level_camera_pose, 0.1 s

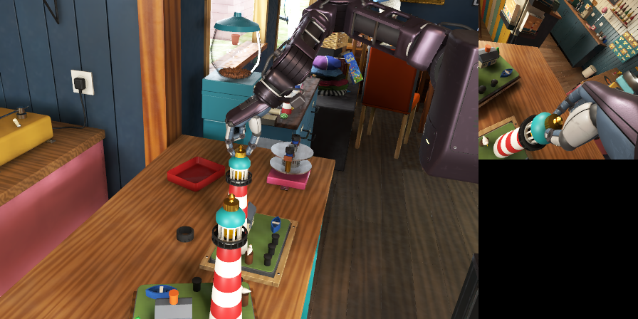R 22 379 818, 0 100 0, -98 0 -17, 10, tips 12 24 104, 14 56 106, 6 38 53, -8 35 47, -18 35 43. Base. Camera 652, 2 44 90, 100 -5 0
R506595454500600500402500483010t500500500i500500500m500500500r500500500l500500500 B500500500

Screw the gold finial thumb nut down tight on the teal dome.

R506595454500600500407500537000t503512497i502484495
